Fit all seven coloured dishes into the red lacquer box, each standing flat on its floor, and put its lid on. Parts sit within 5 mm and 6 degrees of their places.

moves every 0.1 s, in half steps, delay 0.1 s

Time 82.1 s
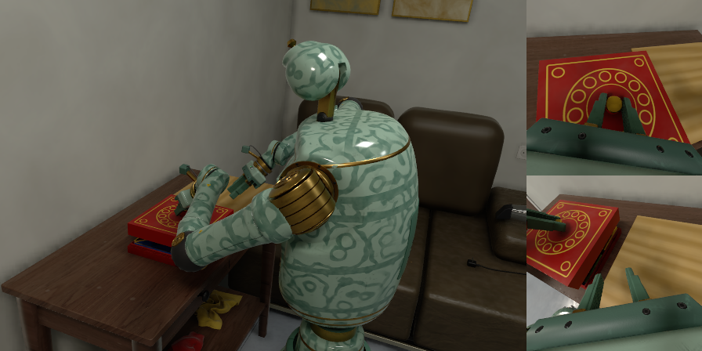C522 R479663608428567483478501598040e578590637 L445662572452571551573500569027e466638473

hold
L502496499
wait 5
L503496497
hold
hold
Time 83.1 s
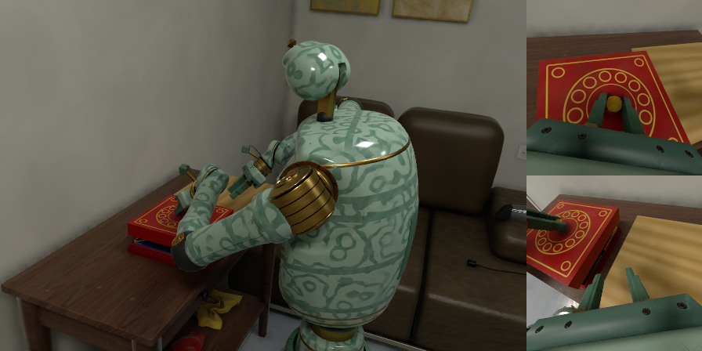C522 R479663608428567483478501598040e578590637 L445662572452571551573500569027e466638473

hold
L497508500
L496520498
L497526497
L500524497
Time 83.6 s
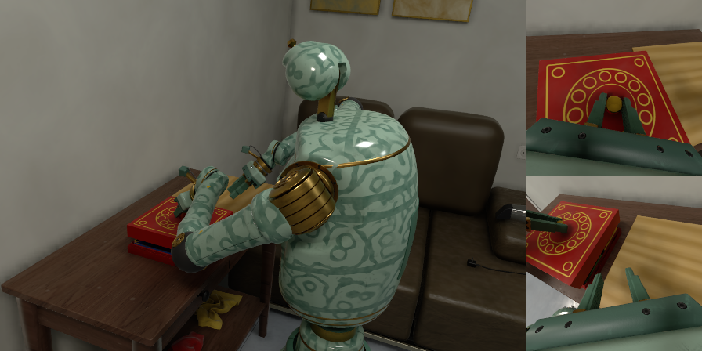C522 R479663608428567483478501598040e578590637 L444665572452571551573500569027e467639472

L502520499
L502516499
L500512500
L500510500
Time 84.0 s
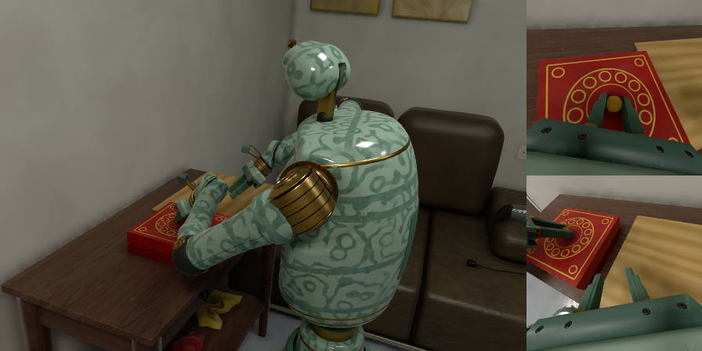C522 R479663608428567483478501598040e578590637 L444670572452571551573500569027e467640472

L502506499
L502504499
hold
hold
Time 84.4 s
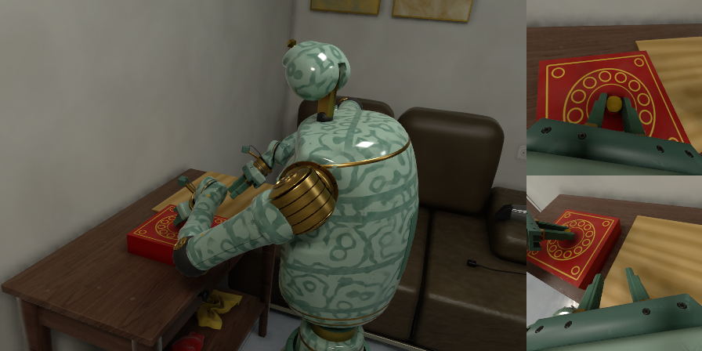C522 R479663608428567483478501598040e578590637 L444672572451571551573500569027e468640472

L502500499500500500528
hold
hold
hold
